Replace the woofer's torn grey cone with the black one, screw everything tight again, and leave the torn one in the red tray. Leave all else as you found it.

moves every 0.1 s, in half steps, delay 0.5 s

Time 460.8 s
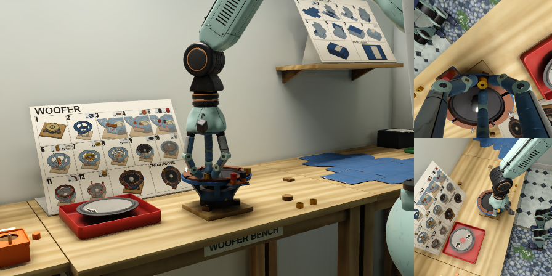C507 R497549485500600500413500549022t500481646i516510647m483509647e551422459

R500500500499398498500
R500500500499396498500
R500500500500396500500
R500500500500396500500
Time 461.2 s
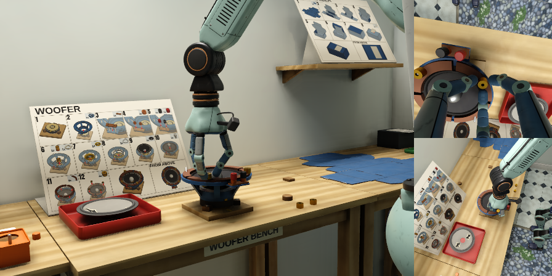C507 R497549485499600500404499473022t500481646i516510647m483509647e551422459

R500500500500398500500
R500500500500398500500
R500500500501398502500
R500500500501398502500
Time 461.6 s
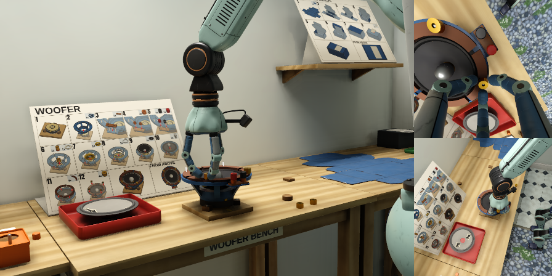C507 R497549485500600499451500413022t500481646i516510647m483509647e551422459

R500500500502404499500
R500500500502440499500
R500500500500478500500
hold
